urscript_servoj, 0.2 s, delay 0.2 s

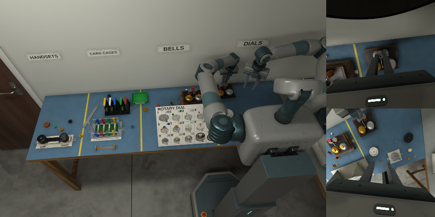R joints 103 25 -91 123 -77 88 -53, 457 -56 347, 0 0 -100, -50 -87 0, 44. L joints 82 3 -105 57 -94 69 -121, 737 -18 94, 11 1 -99, 3 -100 0, 17. Torso joints 906. Base. Camera -422 523 1421, 58 -3 -81, -7 -100 -2
servoj([1.8060, 0.4441, -1.5827, 2.1452, -1.3475, 1.5279, -0.9236]) # right
rq_move(168) # right
servoj([1.4343, 0.0444, -1.8376, 0.9963, -1.6386, 1.2113, -2.1136]) # left
rq_move(221) # left
set_torso([0.906])
set_base([0.000, 0.000, 0.0000])

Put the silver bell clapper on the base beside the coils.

servoj([1.4111, 0.0339, -1.8440, 0.9694, -1.6474, 1.1934, -2.1235]) # left
rq_move(255) # left
set_base([0.000, 0.000, -0.0003])
